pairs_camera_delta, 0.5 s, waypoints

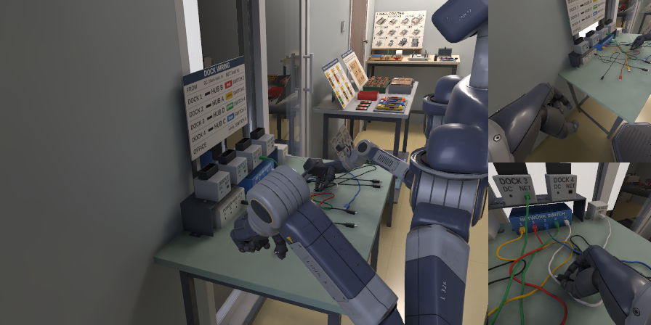R 293 96 1560, -47 88 9, -45 -32 84, 1, tips 16 33 124, 17 53 125, 7 43 69, -9 40 61, -21 40 55. L 54 162 756, 34 75 57, 64 26 -72, 14, tips 15 -26 124, 16 -68 126, 6 -43 74, -10 -41 66, -21 -39 59. Base. Camera 714, -6 -92 -38

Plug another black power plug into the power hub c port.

R: position x=-6 y=+1 z=+7 rotation rx=+0.1 ry=+0.0 rz=+0.0 grip=-1 thumb thumb_x=+3 thumb_y=+30 thumb_z=-13 index index_x=+5 index_y=-26 index_z=-14 middle middle_x=+0 middle_y=+0 middle_z=-6 ring ring_x=-1 ring_y=+1 ring_z=-4 little little_x=+0 little_y=+1 little_z=-4 | L: position x=+0 y=+0 z=+1 rotation rx=-0.1 ry=+0.0 rz=+0.0 thumb thumb_x=+0 thumb_y=+0 thumb_z=+0 index index_x=+0 index_y=+0 index_z=+0 middle middle_x=+0 middle_y=+0 middle_z=+0 ring ring_x=+0 ring_y=+0 ring_z=+0 little little_x=+0 little_y=+0 little_z=+0
